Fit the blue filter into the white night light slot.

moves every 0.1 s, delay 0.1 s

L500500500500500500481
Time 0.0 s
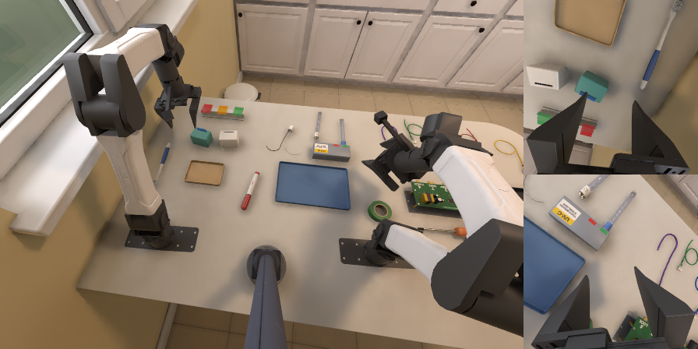C559 R584630350498582557569460560075 L436635378501600498400501506075

L503500501504502499500
L508499503510505498500
L511499504515507497500
L514498504517508496500
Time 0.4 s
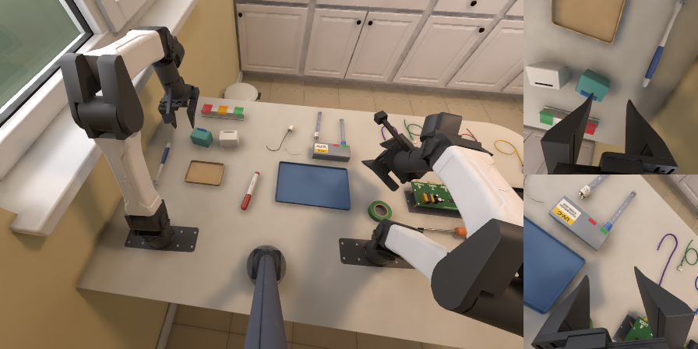C559 R584630350498582557569460560075 L436636379502600502400501508056

L514498505517508496500
L513498505517508496500
L513499505517508496500
L513500503516508496500
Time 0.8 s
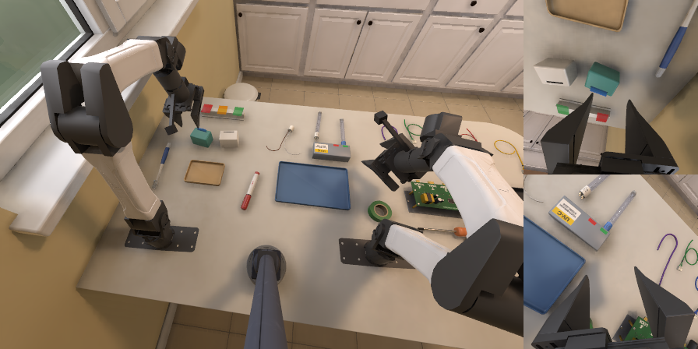C559 R584630350498582557569460560075 L441636382507596526402502519056

L513500503516508497500
L513500504516508497500
L513499504515507497500
L511499503514507497500
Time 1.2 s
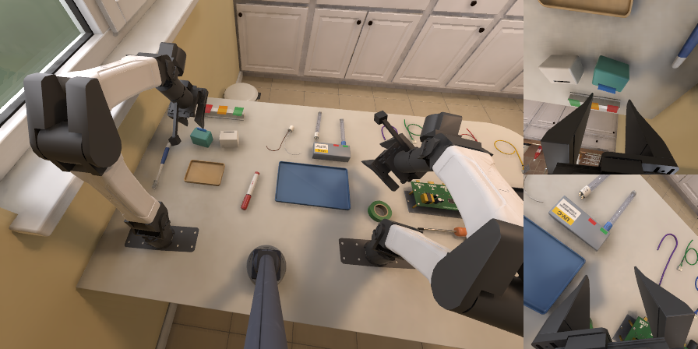C559 R584630350498582557569460560075 L445637383512590541404501527056

L509498501510505497500
L506498500
hold
hold
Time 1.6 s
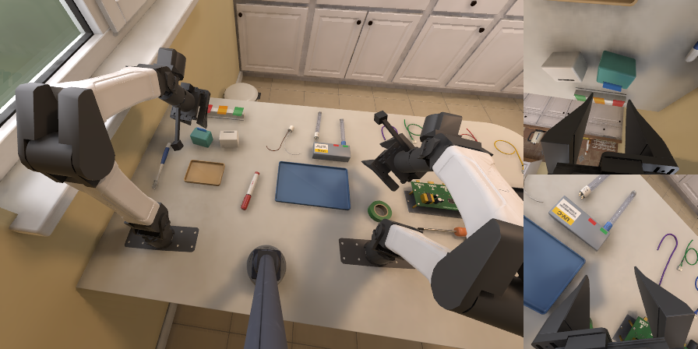C559 R584630350498582557569460560075 L447637384517584551405500531056

L503500499
L504508502501504501500
L505517505501506502500
L505521506500506502500
L503521504500505501500
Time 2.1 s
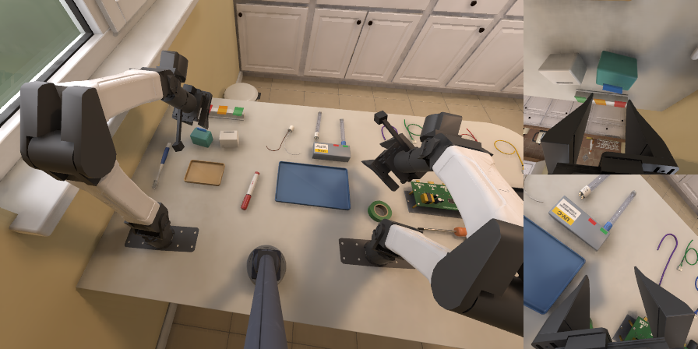C559 R583630350498582557569460560075 L448640386517584552406498535056

L503517502
L503514501499502500500
hold
hold
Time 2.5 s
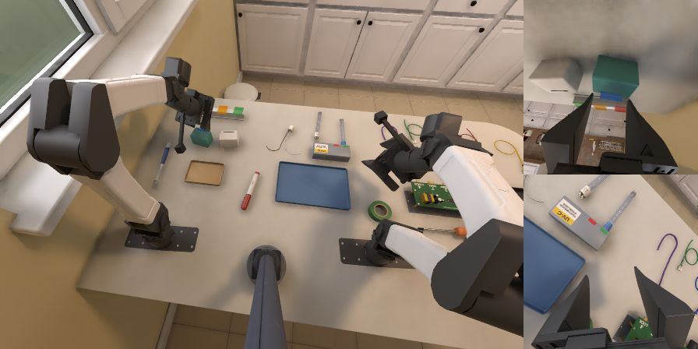C559 R584630350498582557569460560075 L448644387518583552407497537056

hold
L502506498499501500475
hold
hold
hold
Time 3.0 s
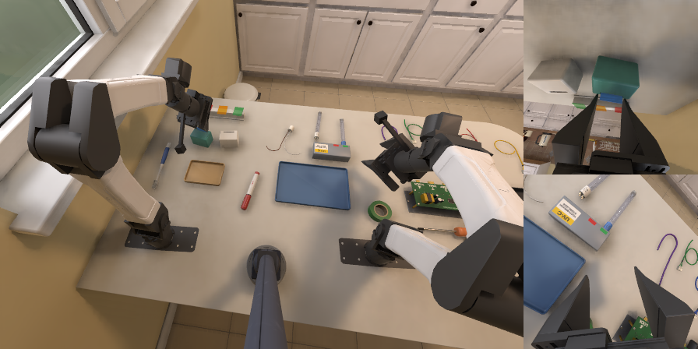C559 R583630350498582557569460560075 L448644387518583552407497537041

L503505499499501500495
hold
L502505499
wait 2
L502490501501501500500
L502477502502501499500
L502469502
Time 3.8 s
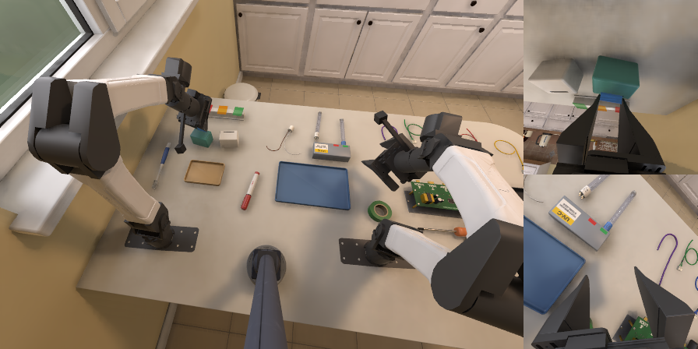C559 R584630350498582557569460560075 L448643387518584552407497537034

L502466502
L503467502503500500500
L506469501503498501500
L514478500502494503500
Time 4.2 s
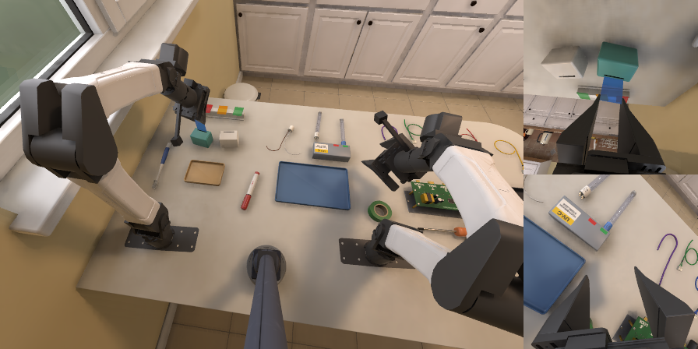C559 R583630350498582557569460560075 L448635387518584552407497537034

L525486499500490505500
L533491498500486506500
L535495499501484507500
L533499499501485507500
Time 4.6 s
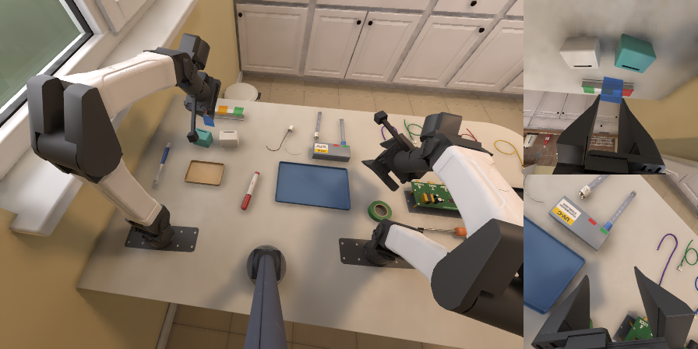C559 R583630350498582557569460560075 L458629386505584555403490523034

L531500499500486506500
L524502499500490505500
L516506500501494504500
L509511500500497502500
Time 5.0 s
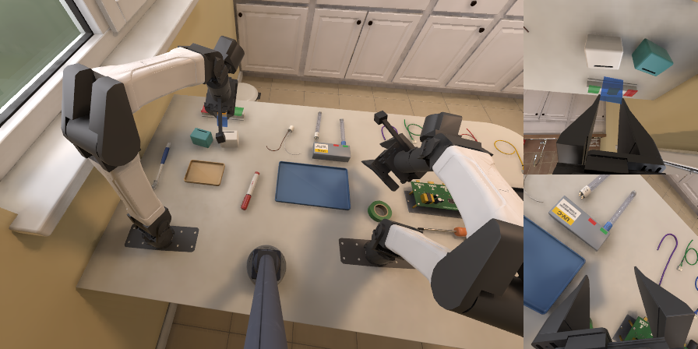C559 R584630350498582557569460560075 L469629386490583555402484507034

L505513501
L503511501
hold
hold
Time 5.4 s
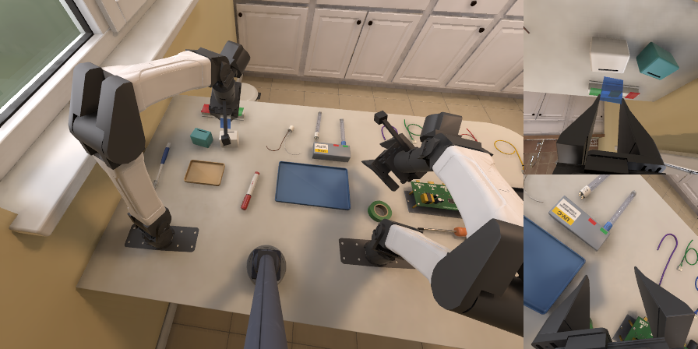C559 R583630350498582557569460560075 L471632386489583555402484506034

hold
L503511499
L506516499
L505517499
L502514500
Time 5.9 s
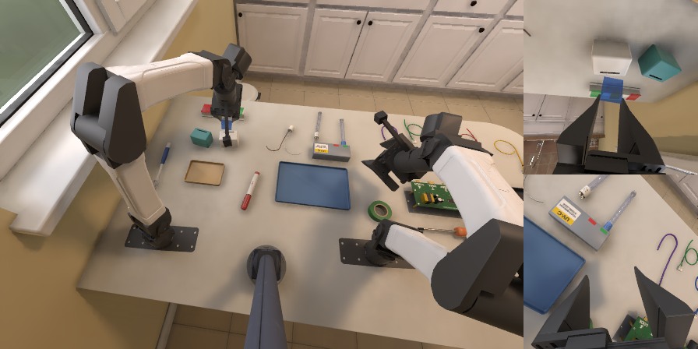C559 R583630350498582557569460560075 L472634386489583555402484506034

L501509502
L501507502
L501506503
L502505504
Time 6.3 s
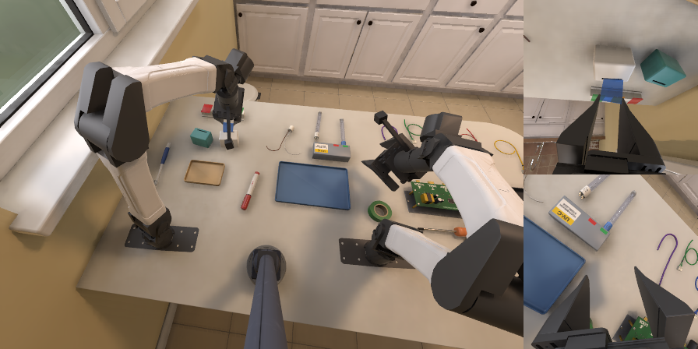C559 R584630350498582557569460560075 L473636386489583554402483506034

L504505503502499501500
L506506503
L506509502
L504511500
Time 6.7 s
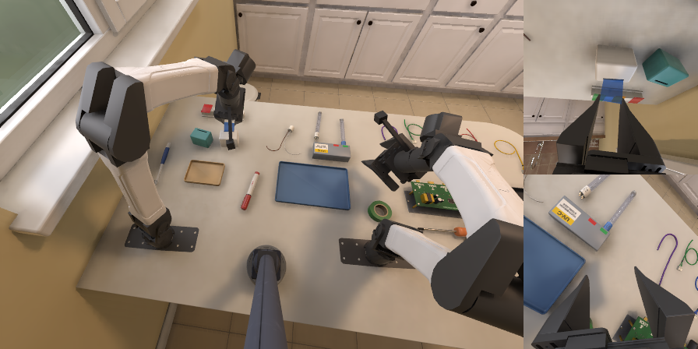C559 R583630350498582557569460560075 L474637386489583555402483506034

L503508500501500500500
hold
hold
hold
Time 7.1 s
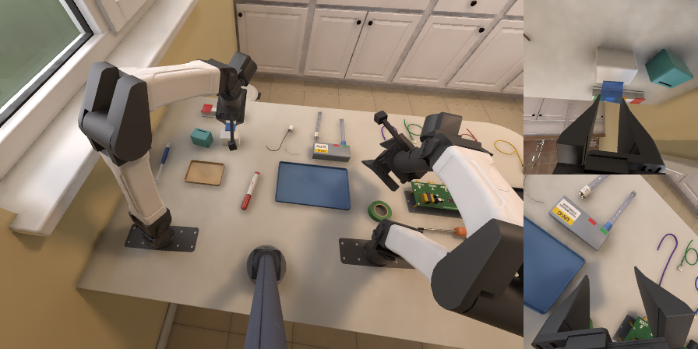C559 R584630350498582557569460560075 L474638387489582556402483505034

L498505499500499494500
L496504501500497488500
L496507500499497487500
L497509500499498491500
L498513499499499495500
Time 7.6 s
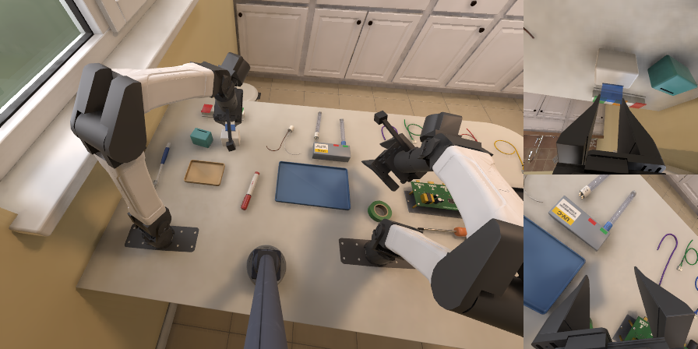C559 R584630350498582557569460560075 L473640387496583555400493503034

L499516499499499497500
L499514499
L499511499
L499505499499500500500
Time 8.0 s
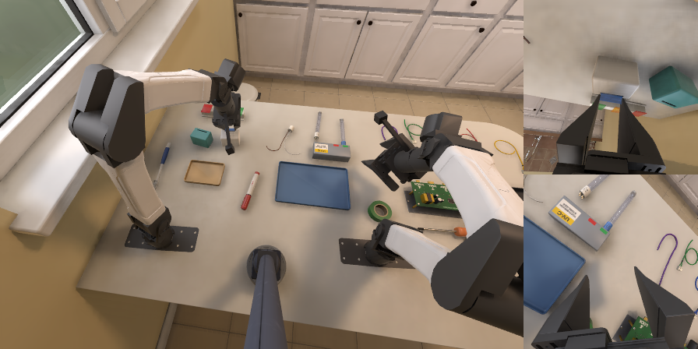C559 R584630350498582557569460560075 L473644387498584555400496503034

L500500498499500500500
L500499498
hold
hold
L500499498499500500522
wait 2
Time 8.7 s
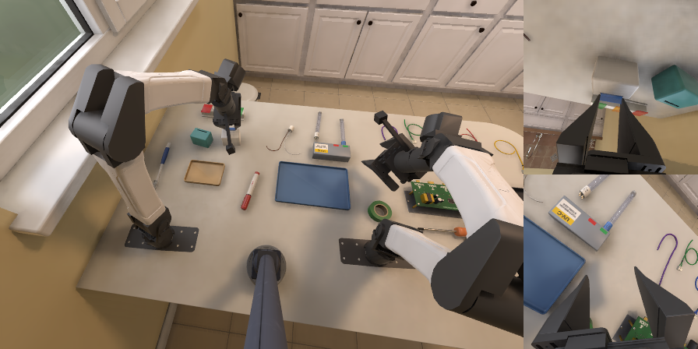C559 R584630350498582557569460560075 L473644387499583556400497503034

hold
L500492498500500500500
L502479498502500499500
L502466494503499499500
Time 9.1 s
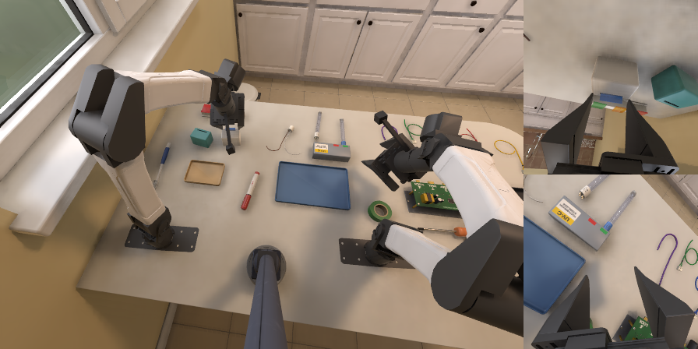C559 R584630350498582557569460560075 L473644387499583556400497503056

L503457486
L503456481
L501462480
L500470483
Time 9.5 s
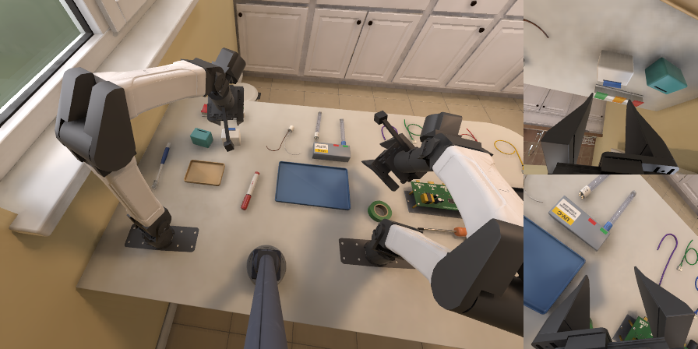C559 R584630350498582557569460560075 L474632382499583556400497503056

L500479487
L500485493
L500489497
hold
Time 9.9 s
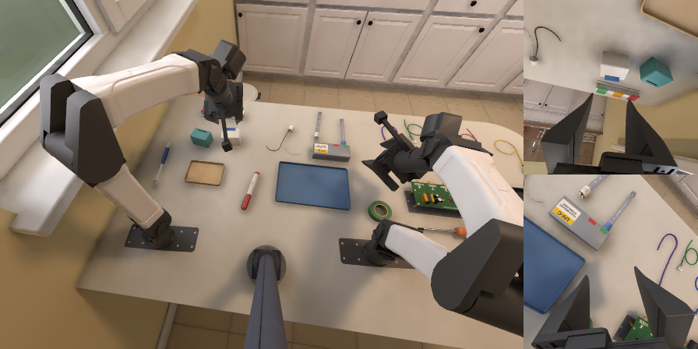C559 R584630350498582557569460560075 L474626377499583556400497503056

hold
hold
hold
hold
